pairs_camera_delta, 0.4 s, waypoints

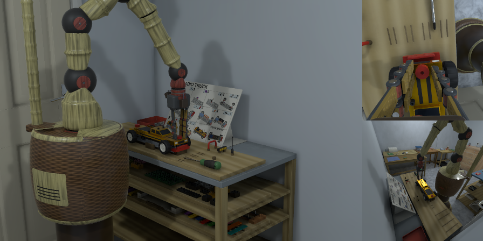R -9 60 2163, 1 97 24, -79 16 -60, 32. Camera 697, -1 -97 -25

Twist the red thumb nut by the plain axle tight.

position x=+0 y=+0 z=+0 rotation rx=-0.7 ry=-52.0 rz=-13.0
